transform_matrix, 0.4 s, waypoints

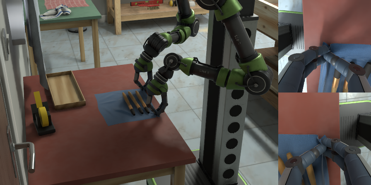R 259 -110 779, 0 0 -100, -100 0 0, 0, tips 0 -5 145, 12 3 147, -12 3 146. L 264 131 779, 0 0 -100, 100 0 0, 0, tips 0 7 145, 12 -2 146, -12 -3 146. Base. Camera 704 1566 1650, -22 -86 -46, -97 25 -1
right matrix: 0.003 -1.000 -0.002 0.259 -1.000 -0.003 0.001 -0.110 -0.001 0.002 -1.000 0.779; gripper: 0.000; thumb: 0.000 -0.005 0.145; index: 0.012 0.003 0.147; middle: -0.012 0.003 0.146
left matrix: -0.001 1.000 -0.002 0.264 1.000 0.001 0.003 0.131 0.003 -0.002 -1.000 0.779; gripper: 0.000; thumb: 0.000 0.007 0.145; index: 0.012 -0.002 0.146; middle: -0.012 -0.003 0.146
base: 0.000 0.000 0.000

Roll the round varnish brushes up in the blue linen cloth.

right matrix: 0.003 -1.000 -0.005 0.217 -1.000 -0.004 0.001 -0.110 -0.001 0.005 -1.000 0.782; thumb: 0.000 0.025 0.125; index: 0.012 -0.022 0.132; middle: -0.012 -0.022 0.132
left matrix: -0.001 1.000 -0.002 0.222 1.000 0.001 0.002 0.131 0.002 -0.002 -1.000 0.782; thumb: 0.000 -0.022 0.126; index: 0.012 0.019 0.133; middle: -0.012 0.019 0.133
